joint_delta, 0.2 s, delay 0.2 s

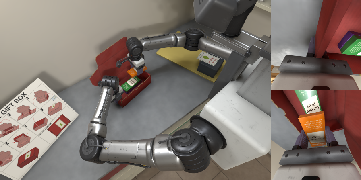R joints 76 8 -76 80 74 -99 -16, 549 36 123, 0 0 -100, 100 -9 0, 51. L joints 57 43 -65 100 67 -95 56, 519 231 29, 0 0 -100, 9 -100 0, 9. Torso joints 459. Base. Camera 20 410 880, 46 -30 -83, -64 -76 -8

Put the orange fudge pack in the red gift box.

R479414469398469547398490 L500500500500501500500491 B500500500
